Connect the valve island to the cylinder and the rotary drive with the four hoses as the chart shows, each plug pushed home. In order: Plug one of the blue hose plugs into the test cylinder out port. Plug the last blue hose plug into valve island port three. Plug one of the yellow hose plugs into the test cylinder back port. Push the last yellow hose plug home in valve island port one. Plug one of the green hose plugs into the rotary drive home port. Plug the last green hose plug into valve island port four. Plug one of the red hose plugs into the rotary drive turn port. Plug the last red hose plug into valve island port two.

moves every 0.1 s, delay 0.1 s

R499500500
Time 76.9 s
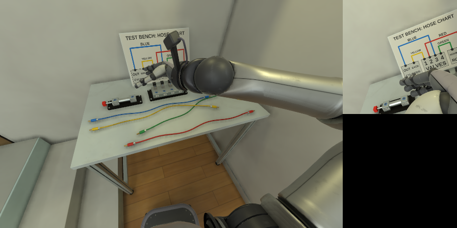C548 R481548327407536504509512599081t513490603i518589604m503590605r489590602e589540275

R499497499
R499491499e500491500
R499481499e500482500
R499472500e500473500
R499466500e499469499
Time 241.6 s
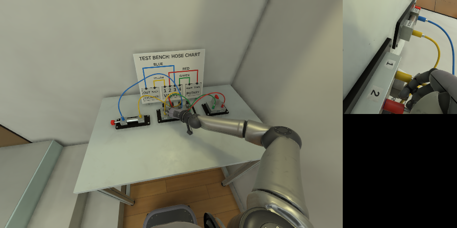C548 R503633373496554584401485506017t515518590i514558592m506536562r491534558e583583295

R505478455497502502500r501500498e523484480
R508474446495504504500t499501500e529483473
R513472443491507507500t500501500e531485468
R517473445487511509500e531487465
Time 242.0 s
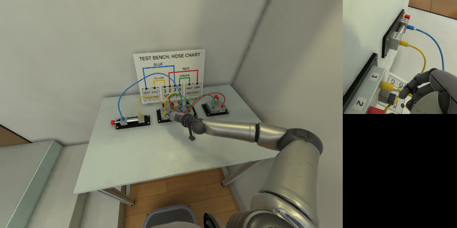C548 R505628362497556583402483508015t514520591i514558592m506536562r492534556e589578290

R521475454484513511500
R523479465483514512500
R526483477483514512500
R528487486483514513500
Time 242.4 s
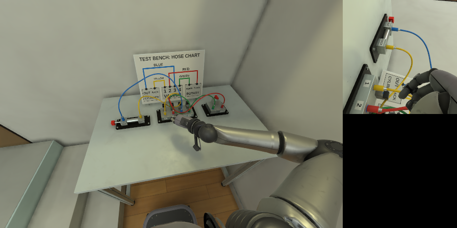C548 R512620345500569573407474525014t514520591i514558592m506536562r492534556e598575279

R530490491483514513500
R532492493483514513500
R533494493483514513500
R534495491483513512500
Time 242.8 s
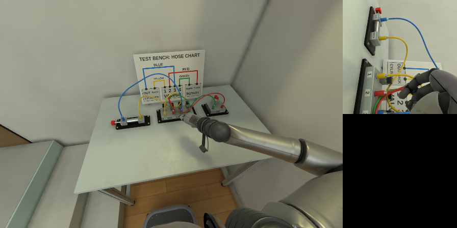C548 R522618342500581558416468545014t514520591i514558592m506536562r492534556e604575269

R531497487484513512500
R527498483485511511500
R520499481489509508500
R513500481492506506500
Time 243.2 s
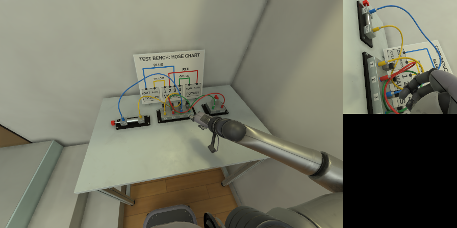C548 R532617337496590544428467561014t514520591i514558592m506536562r492534556e607577258

R506500486
hold
R500500497499501500500
hold
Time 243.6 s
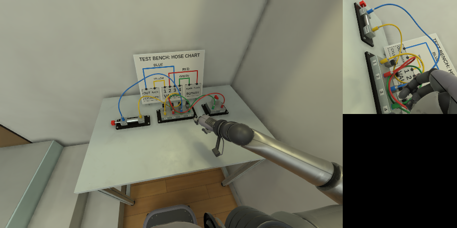C548 R534617333494592540432467565014t514520591i514558592m506536562r492534556e609579252

hold
hold
hold
hold
